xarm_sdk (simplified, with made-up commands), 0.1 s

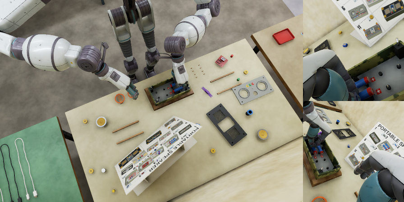R 440 -236 192, -1 0 -100, 82 57 -1, 119, tips 21 -14 152, 30 130 154, 6 130 155. L 481 56 55, -6 0 -100, -100 -6 5, 0, tips 21 -48 154, 25 -65 155, 8 -54 93. Base. Camera 861 -262 1185, -29 12 -95, 41 91 -1
right.set_servo_cartesian([439.9, -236.2, 192.3, -179.5, -0.6, 124.6])
right.set_gripper_position(850)
right.move_thumb(21.3, -13.5, 151.9)
right.move_index(29.9, 129.6, 153.6)
right.move_middle(5.8, 130.3, 154.5)
left.set_servo_cartesian([481.1, 56.5, 55.2, 176.8, 0.2, -86.3])
left.set_gripper_position(0)
left.move_thumb(21.5, -47.5, 154.0)
left.move_index(25.2, -64.5, 155.1)
left.move_middle(8.1, -54.3, 92.9)
base.move(0.0, 0.0, 0.0)

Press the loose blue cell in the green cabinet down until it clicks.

right.set_servo_cartesian([439.9, -236.2, 192.2, -179.5, -0.6, 124.6])
right.move_thumb(21.3, -13.4, 152.0)
right.move_index(30.0, 129.5, 153.6)
right.move_middle(5.7, 130.2, 154.5)
left.set_servo_cartesian([481.1, 56.4, 50.2, 176.9, 0.2, -86.3])
left.move_thumb(22.5, -55.5, 152.0)
left.move_index(26.2, -59.5, 154.1)
left.move_middle(8.1, -54.3, 89.9)
base.move(0.0, -0.1, 0.0)
